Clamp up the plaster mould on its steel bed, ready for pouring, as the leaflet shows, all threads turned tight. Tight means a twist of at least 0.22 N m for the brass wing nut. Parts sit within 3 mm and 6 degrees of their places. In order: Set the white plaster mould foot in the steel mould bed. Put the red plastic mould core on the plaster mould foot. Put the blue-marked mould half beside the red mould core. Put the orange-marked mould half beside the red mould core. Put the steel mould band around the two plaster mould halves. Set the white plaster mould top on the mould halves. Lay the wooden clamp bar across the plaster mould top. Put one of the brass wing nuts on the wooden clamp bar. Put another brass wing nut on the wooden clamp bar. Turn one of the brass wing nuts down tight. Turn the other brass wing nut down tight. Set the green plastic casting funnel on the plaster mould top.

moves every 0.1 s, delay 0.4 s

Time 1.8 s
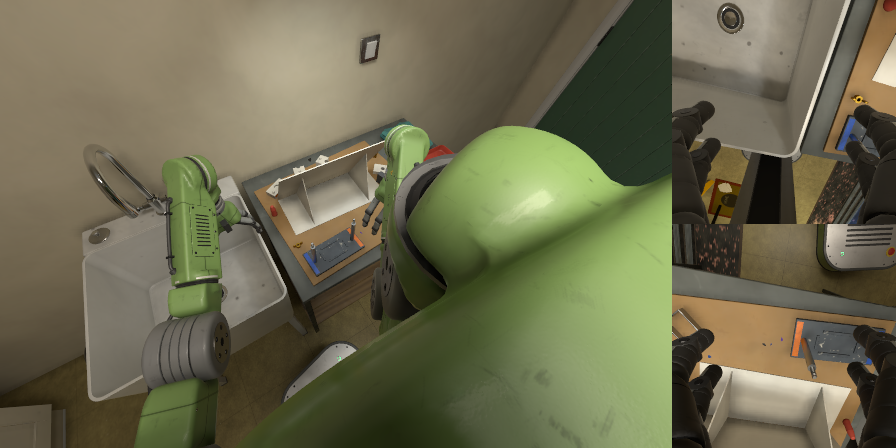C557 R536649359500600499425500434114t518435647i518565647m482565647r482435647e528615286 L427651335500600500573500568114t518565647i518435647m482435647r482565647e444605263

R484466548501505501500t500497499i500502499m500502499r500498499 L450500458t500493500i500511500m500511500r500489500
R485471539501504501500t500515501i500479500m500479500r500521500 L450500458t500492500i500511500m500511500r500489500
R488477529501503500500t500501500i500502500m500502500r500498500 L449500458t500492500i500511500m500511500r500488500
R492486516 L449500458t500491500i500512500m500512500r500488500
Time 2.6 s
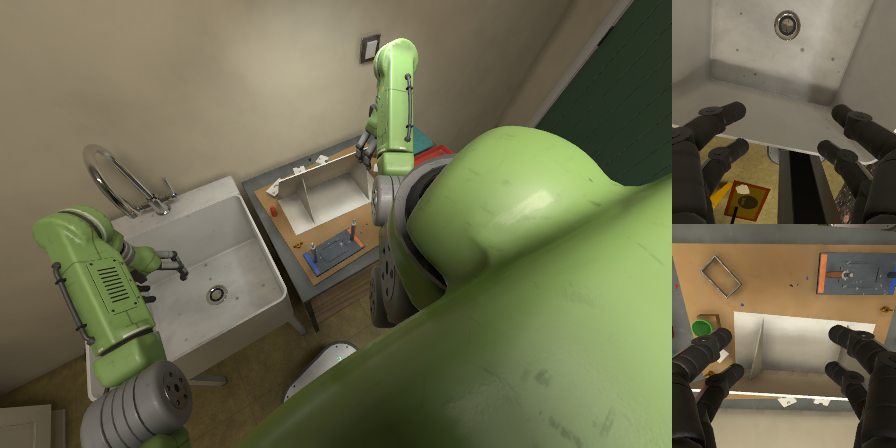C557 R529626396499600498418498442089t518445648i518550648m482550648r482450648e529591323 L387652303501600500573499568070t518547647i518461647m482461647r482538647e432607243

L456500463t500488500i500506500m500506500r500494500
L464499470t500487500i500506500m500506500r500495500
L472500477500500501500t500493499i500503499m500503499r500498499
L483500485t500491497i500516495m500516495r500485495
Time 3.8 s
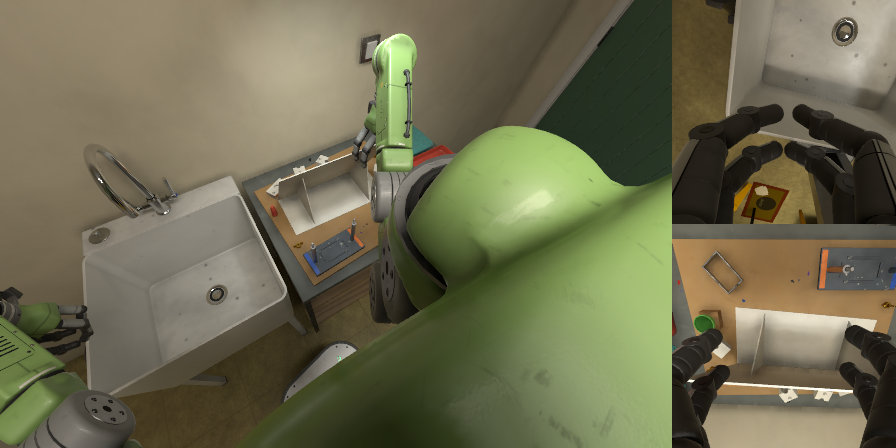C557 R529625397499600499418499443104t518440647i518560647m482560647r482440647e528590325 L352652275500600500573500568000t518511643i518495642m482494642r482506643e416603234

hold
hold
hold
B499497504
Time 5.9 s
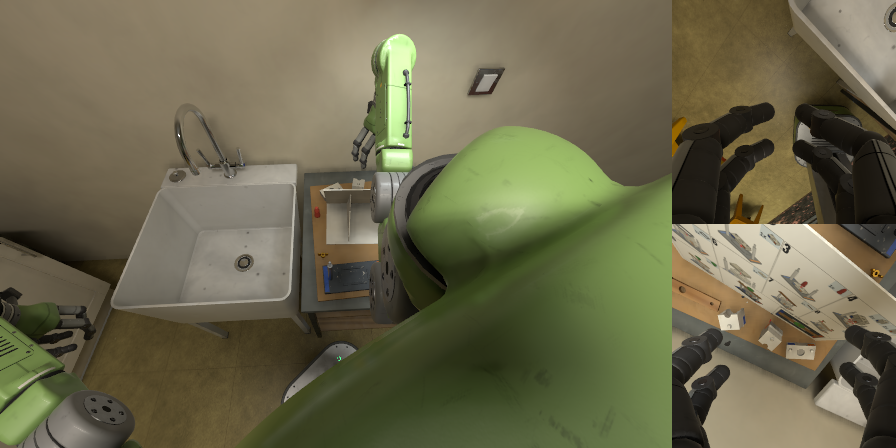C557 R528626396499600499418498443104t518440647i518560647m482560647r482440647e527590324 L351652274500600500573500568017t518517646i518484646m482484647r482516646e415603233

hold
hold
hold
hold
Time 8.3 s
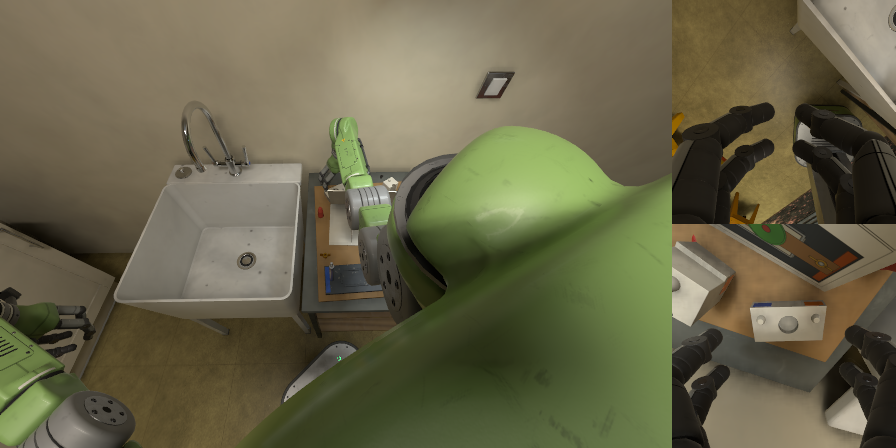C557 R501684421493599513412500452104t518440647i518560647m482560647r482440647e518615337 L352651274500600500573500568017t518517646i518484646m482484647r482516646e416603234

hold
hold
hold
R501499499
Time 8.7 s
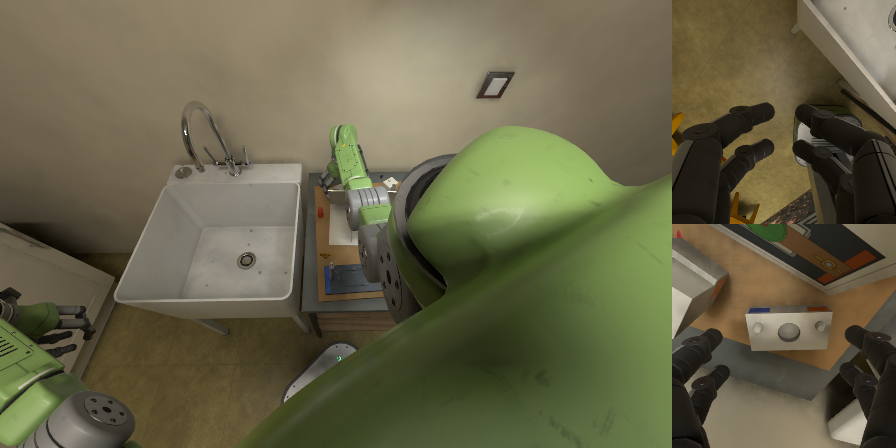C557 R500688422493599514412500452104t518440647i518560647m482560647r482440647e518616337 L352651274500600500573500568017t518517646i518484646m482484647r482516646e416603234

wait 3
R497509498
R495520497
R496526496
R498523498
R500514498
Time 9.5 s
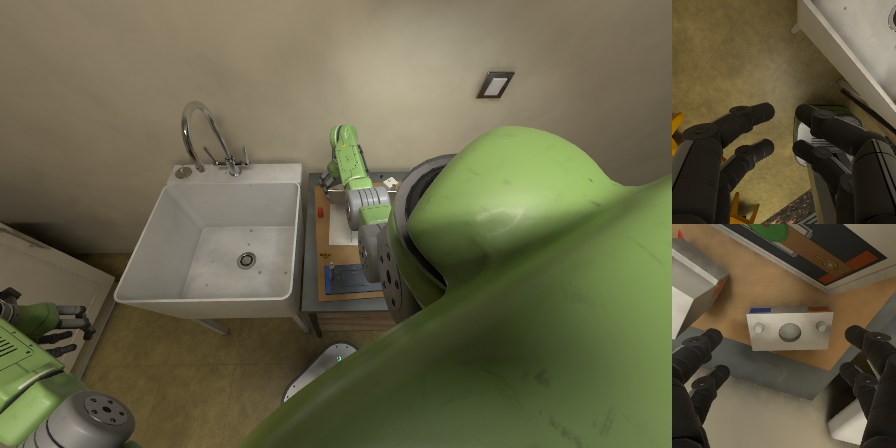C557 R501688422493599514412500452104t518440647i518560647m482560647r482440647e518616337 L352651274500600500573500568017t518517646i518484646m482484647r482516646e416603234

hold
hold
hold
Rt500504500i500497500m500497500r500503500
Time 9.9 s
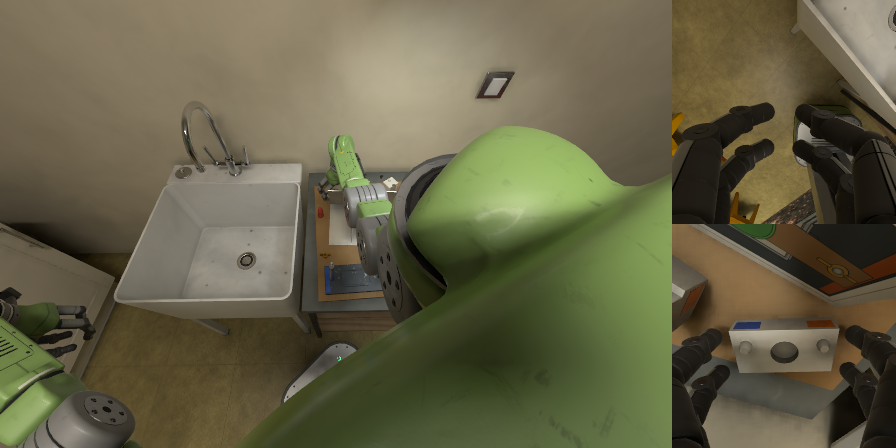C557 R499698422493599514412500452104t518440647i518560647m482560647r482440647e517615339 L352651275500600500573500568017t518517646i518484646m482484647r482516646e416603234

Rt500509500i500491500m500491500r500509500
Rt500512500i500488500m500488500r500512500
Ri500490500m500490500r500510500
Rt500503500i500499500m500499500r500505500
Rt500501500i500489500m500489500r500511500
Rt500509500i500477499m500477499r500522499
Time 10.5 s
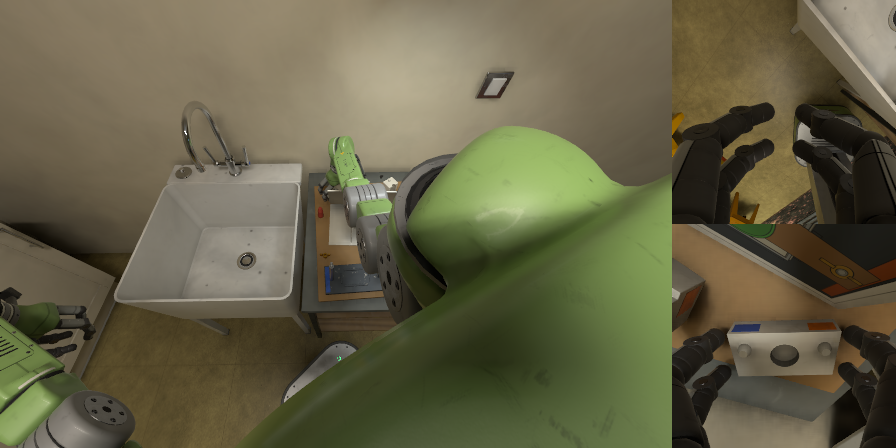C557 R499698422493599514412500452097t518444647i518557647m482557647r482443647e517615339 L352652275500600500573500568017t518517646i518484646m482484647r482516646e416603234

Rt500517500i500466497m500466497r500532497
R501499497i500469497m500469497
R500488497499499500500i500471497
R498475496499498500500t500518499m500471497r500533496
R491462489499493499500
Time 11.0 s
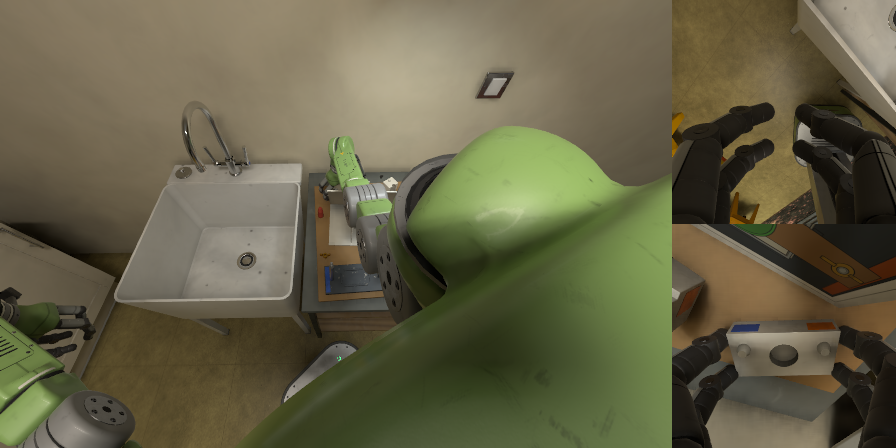C557 R499698422493599514412501452085t518449647i518550647m482550646r482449646e517615340 L352652275500600500573500568017t518517646i518484646m482484647r482516646e416603234

R482457480498488497500
R471459468497481495500
R462464461496476495500t500508500i500475499m500502501r500512499
R456470456495473495500t500502501i500481500m500513503r500504500
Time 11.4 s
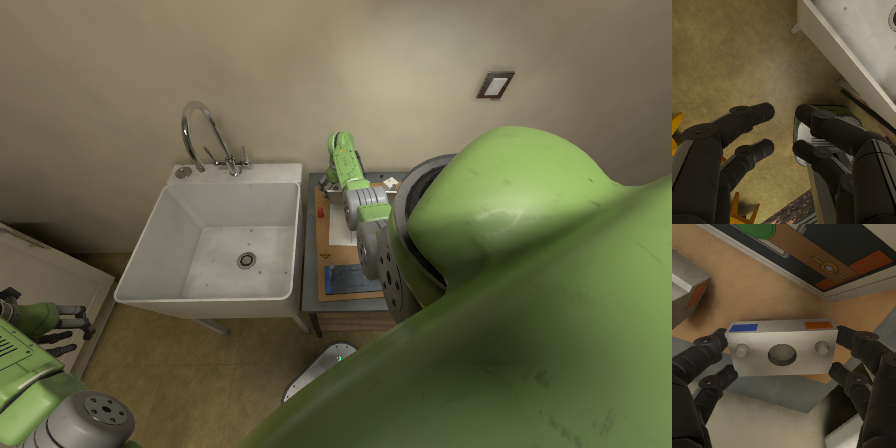C557 R498692420493599513413500451084t518448647i518548647m482549647r482449646e517616337 L352651274500600500573500568017t518517646i518484646m482484647r482516646e416603234

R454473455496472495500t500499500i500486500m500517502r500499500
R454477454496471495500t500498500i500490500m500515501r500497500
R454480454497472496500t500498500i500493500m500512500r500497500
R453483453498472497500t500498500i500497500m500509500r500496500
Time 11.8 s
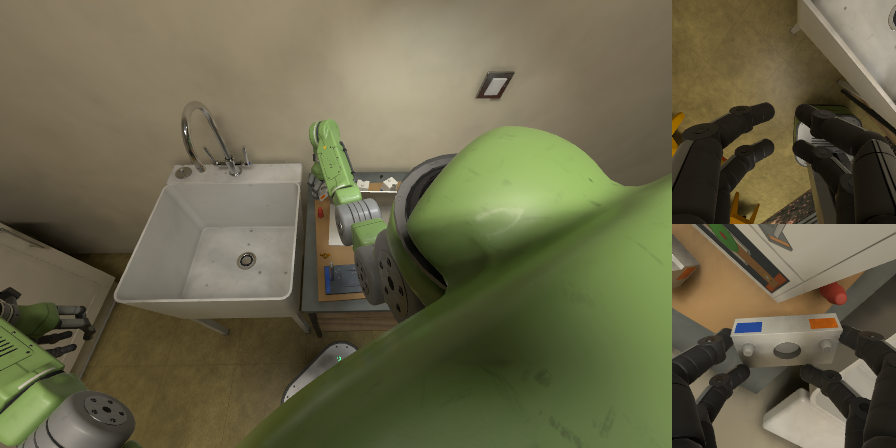C557 R486677407496600508430503428085t518452647i518552647m482524645r482459647e513618330 L352651275500600500573500568017t518517646i518484646m482484647r482516646e416603234

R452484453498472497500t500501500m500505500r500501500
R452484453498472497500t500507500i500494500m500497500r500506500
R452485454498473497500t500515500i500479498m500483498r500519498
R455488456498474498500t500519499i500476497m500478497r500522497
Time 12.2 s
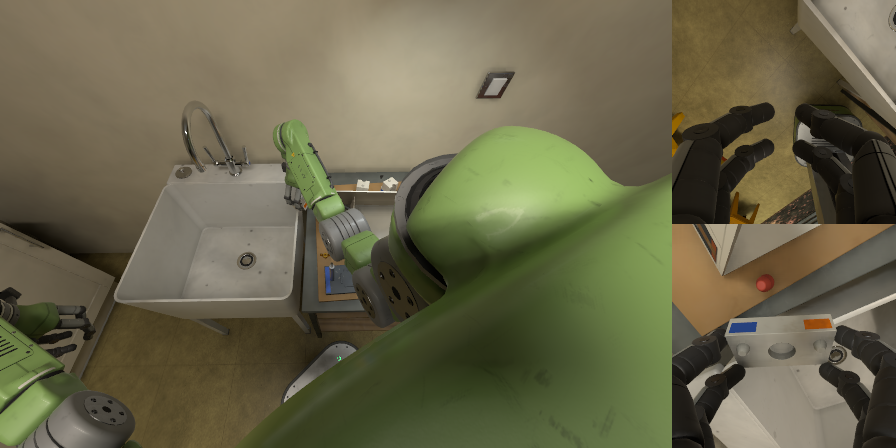C557 R467668389501600503464503407087t518446647i518549647m482542647r482455647e505618321 L352651274500600500573500568017t518517646i518484646m482484647r482516646e416603234

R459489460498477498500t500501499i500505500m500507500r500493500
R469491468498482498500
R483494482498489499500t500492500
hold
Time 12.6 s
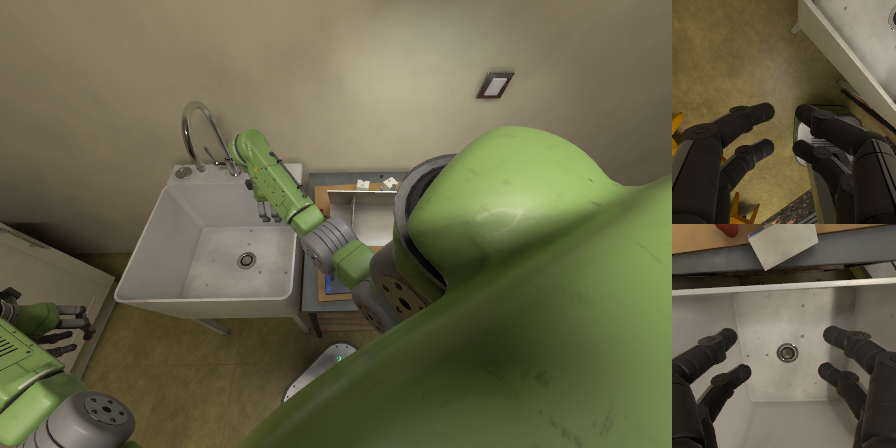C557 R447662370504600502503502400065t518456647i518536646m482535646r482465646e497615313 L352651275500600500573500568017t518517646i518484646m482484647r482516646e416603234

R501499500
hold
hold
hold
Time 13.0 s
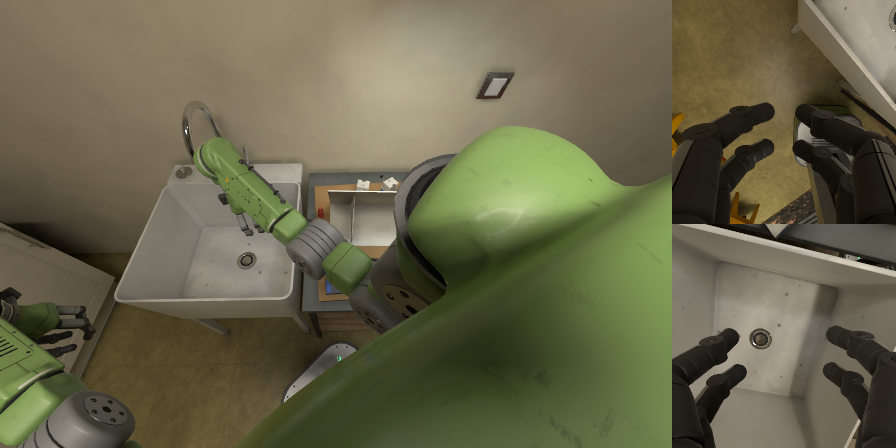C557 R436659359506600501525500403075t518454646i518545647m482545647r482455647e491612309 L352652275500600500573500568017t518517646i518484646m482484647r482516646e417603234

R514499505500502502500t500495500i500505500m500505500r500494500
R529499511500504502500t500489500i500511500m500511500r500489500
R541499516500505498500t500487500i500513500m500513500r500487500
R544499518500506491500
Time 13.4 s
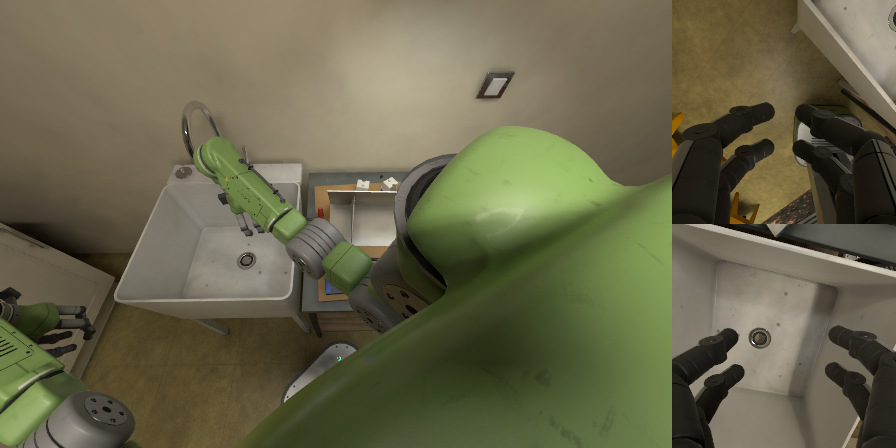C557 R436659359506600501525499403076t518454646i518546646m482546646r482454647e490611309 L352651275500600500573500568017t518517646i518484646m482484647r482516646e416603234

R538500516500505485500
R528500513501504481500
R518500508502503482500
R512499505502502486500
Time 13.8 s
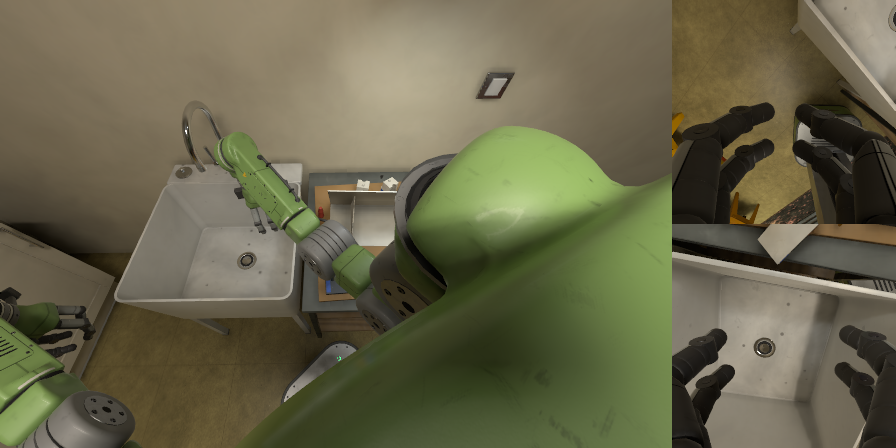C557 R448659364507600501520499402099t518442647i518557647m482557647r482443647e496613309 L352651275500600500573500568017t518517646i518484646m482484647r482516646e416603234

hold
hold
R502499499500500500500
hold
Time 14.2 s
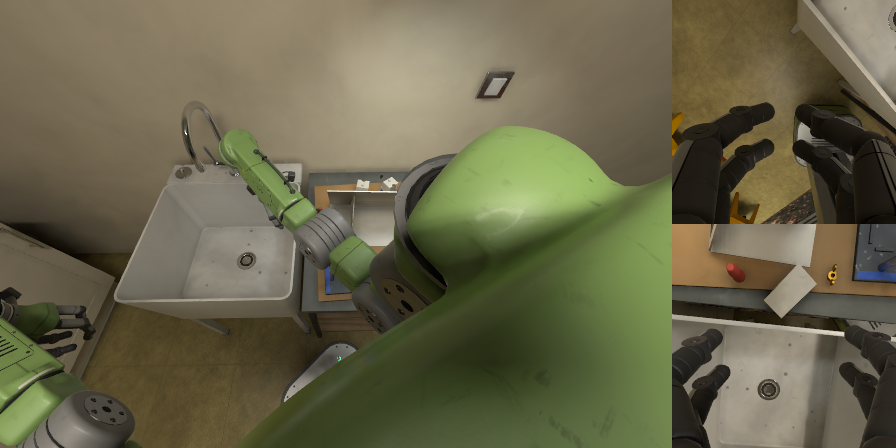C557 R459659369530595501514497401104t518440647i518560647m482560647r482440647e494607313 L352652275500600500573500568017t518517646i518484646m482484647r482516646e416603234

R502500499t500504500i500497500m500497500r500502500
R505502498501503504500t500510500i500492500m500492500r500508500
R510503495502508508500t500512500i500488500m500488500r500511500
R517506492503514513500t500509500i500488500m500488500r500511500
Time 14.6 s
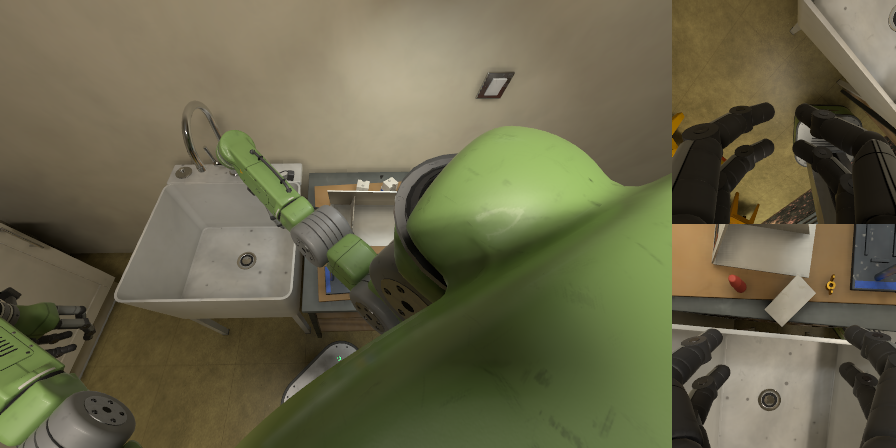C557 R460659370534594501513497401104t518440647i518560647m482560647r482440647e493606313 L352651275500600500573500568017t518517646i518484646m482484647r482516646e416603234

R523509489504519516500t500505500i500488500m500488500r500511500
R531514487504526516500t500503500i500495500m500495500r500511500
R535518488503532513500t500504500i500495500m500495500r500505500
R533522495501535507500t500507500i500496500m500496500r500504500
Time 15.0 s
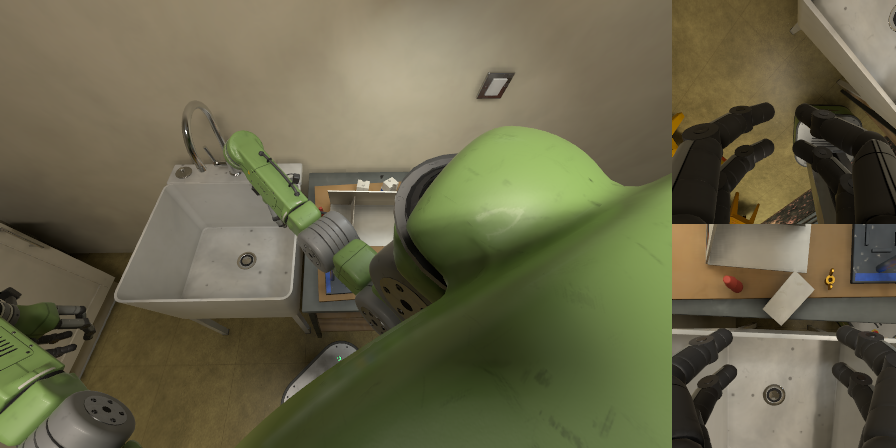C557 R463660368527596501505499400084t518450647i518551647m482551647r482449647e497608312 L352652275500600500573500568017t518517646i518484646m482484647r482516646e417603234

R526526502499533502500t500499500i500495500m500495500r500504500
R517534507498525499500t500506499i500484498m500484498r500516498
R510541507498516499500t500501500i500499500m500499500r500501500
R506538504499509499500t500511500i500490499m500490499r500509499
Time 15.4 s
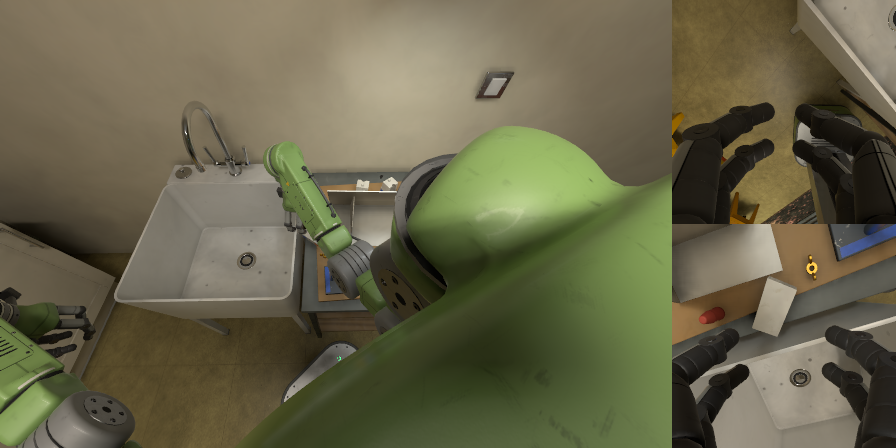C557 R474667364506600500466502406071t518456647i518542647m482542647r482459647e510621303 L352651275500600500573500568017t518517646i518484646m482484647r482516646e416603234

R503529500t500501501i500507501m500507501r500493501
R501515499
Rt500497500
R501499499501500501500i500503500m500503500r500497500
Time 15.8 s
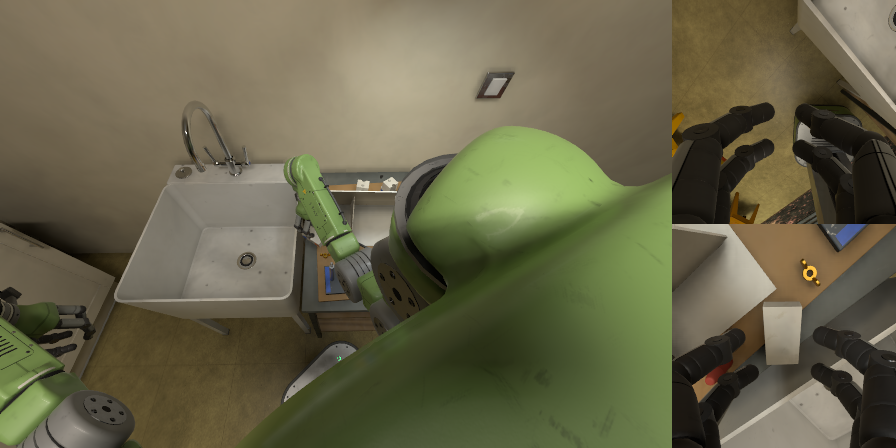C557 R481682366506600495438500422058t518460646i518534646m482534646r482467646e514629302 L352652275500600500573500568017t518517646i518484646m482484647r482516646e416603234

hold
hold
hold
hold
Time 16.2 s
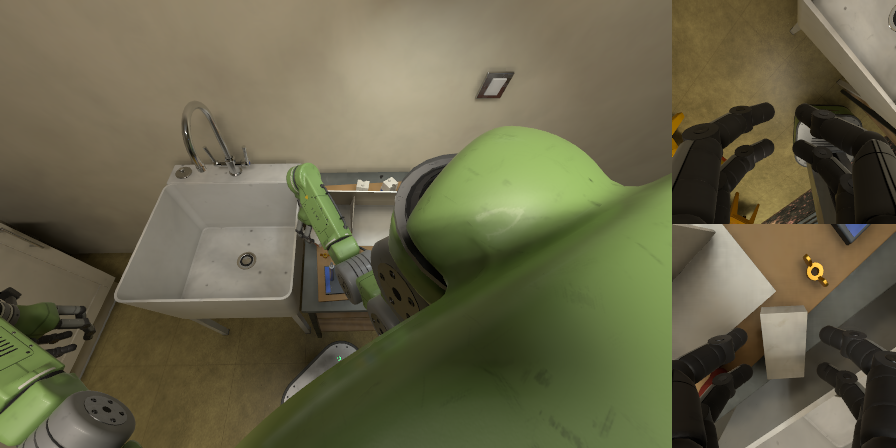C557 R481688367506600495437500423061t518461647i518539647m482539647r482462647e514632302 L352651275500600500573500568017t518517646i518484646m482484647r482516646e416603234

R499511500
R498523501500499500500
R499528500
R500525500
R501515499
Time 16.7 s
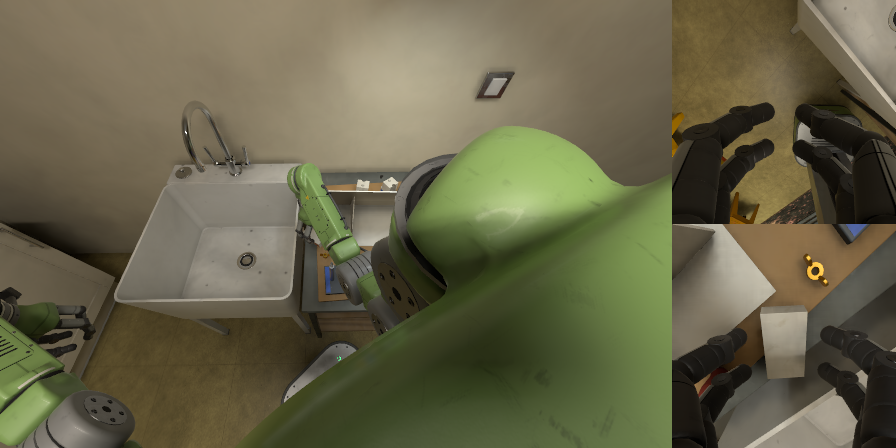C557 R481688367506600496437500423062t518461647i518539647m482539647r482461647e515632301 L352652275500600500573500568017t518517646i518484646m482484647r482516646e416603234

hold
R501499499
hold
Rt500503500i500497500m500497500r500503500 Lt500503500i500496500m500497500r500504500
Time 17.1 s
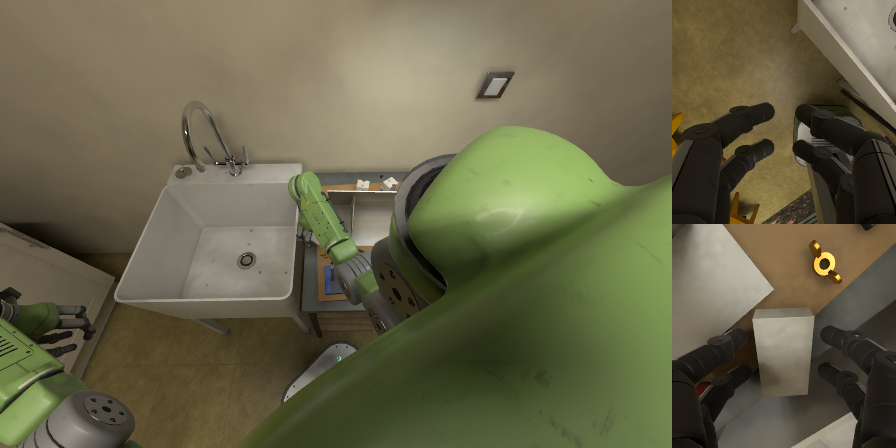C557 R481698367506600495437500422062t518461647i518539647m482539647r482461647e514634302 L352652275500600500573500568017t518517646i518484646m482484647r482516646e416603234

Rt500508500i500492500m500492500r500508500 Lt500509500i500491500m500491500r500509500
Rt500512500i500488500m500488500r500512500 Lt500514500i500486500m500486500r500514500
Rt500511500i500488500m500488500r500512500 Lt500516500i500483500m500483500r500517500
Rt500507499i500490498m500490498r500511498 Lt500517500i500481500m500482500r500518500
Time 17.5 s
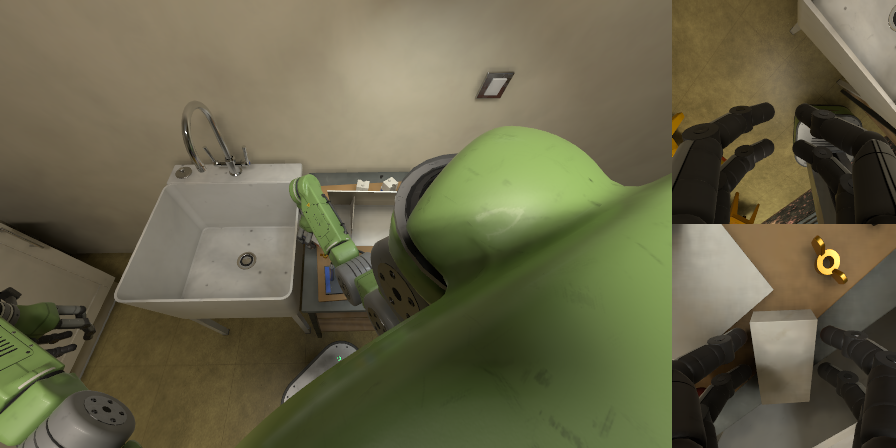C557 R481699367506600496437500422062t518461647i518539647m482539647r482461647e514634302 L352651275500600500573500568017t518517646i518484646m482484647r482516646e416603234

Rt500517495i500475492m500475492r500524492 Lt500517500i500481500m500481500r500519500
Rt500527488i500461482m500461482r500538482 Lt500518500i500481500m500481500r500519500
Rt500529487i500459481m500459481r500540481 Lt500518500i500481500m500481500r500519500
Rt500528488m500460482 Lt500513500i500486500m500486500r500514500
